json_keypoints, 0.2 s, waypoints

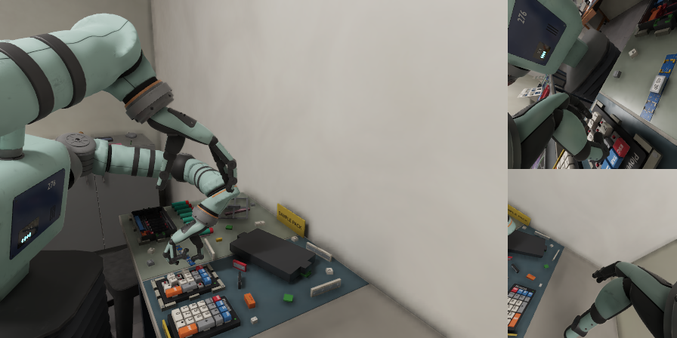R 480 -201 1139, 0 0 -100, 100 0 0, 81, tips 13 -10 103, 18 89 104, 3 90 105. L 426 23 847, 5 -16 -99, 97 26 1, 17, tips 14 -19 90, 14 -60 91, 6 -36 62. Base. Camera 524 -631 1297, 9 95 -30, 100 -9 2
{"right": {"points": [480.5, -200.3, 1258.9, 430.1, -200.7, 1138.9, 530.7, -200.7, 1138.8], "thumb": [12.6, -10.3, 103.3], "index": [17.8, 89.0, 104.3], "middle": [3.4, 89.6, 105.3]}, "left": {"points": [420.0, 41.6, 965.2, 443.7, 27.2, 847.0, 408.1, 17.8, 846.8], "thumb": [14.3, -18.7, 90.3], "index": [13.9, -59.7, 91.0], "middle": [5.7, -36.4, 62.1]}, "base": [0.0, 0.0, 0.000]}

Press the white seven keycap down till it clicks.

{"right": {"points": [480.7, -200.4, 1258.8, 430.2, -200.5, 1138.9, 530.8, -200.4, 1138.7]}, "left": {"points": [421.2, 40.6, 965.7, 444.0, 29.3, 847.0, 408.2, 19.8, 846.8], "thumb": [13.4, -17.9, 90.1], "index": [13.9, -60.6, 91.0], "middle": [5.7, -36.7, 61.6]}, "base": [-0.8, 0.2, 0.000]}
